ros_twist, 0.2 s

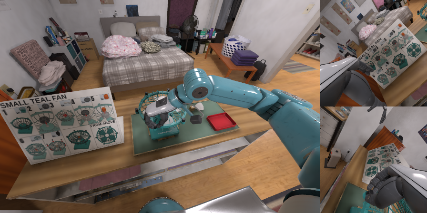R 400 -62 194, 3 8 -100, 31 95 8, 8, tips 15 35 124, 24 58 125, 6 57 126. L 300 427 317, 0 0 -100, -100 0 0, 96, tips 15 12 123, 21 -106 124, 4 -106 125. Base. Head -14 46. Camera 160 -20 549, 68 -17 -72, -25 -97 0

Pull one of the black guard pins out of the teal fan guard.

right_twist: {linear: {x: 0.000, y: 0.000, z: 0.000}, angular: {x: 0.00, y: 0.00, z: 0.00}}
right_gripper: {position: 0.000}
right_thumb: {thumb_x: 0.003, thumb_y: 0.036, thumb_z: -0.012}
right_index: {index_x: -0.004, index_y: -0.020, index_z: -0.010}
right_middle: {middle_x: 0.000, middle_y: -0.017, middle_z: -0.007}
left_twist: {linear: {x: 0.000, y: 0.000, z: 0.000}, angular: {x: 0.00, y: 0.00, z: 0.00}}
left_gripper: {position: 0.096}
left_thumb: {thumb_x: 0.000, thumb_y: 0.000, thumb_z: 0.000}
left_index: {index_x: 0.000, index_y: 0.000, index_z: 0.000}
left_middle: {middle_x: 0.000, middle_y: 0.000, middle_z: 0.000}
cmd_vel: {linear: {x: 0.000, y: 0.000}, angular: {z: 0.00}}
head: {pan: 0.00, tilt: 0.00}
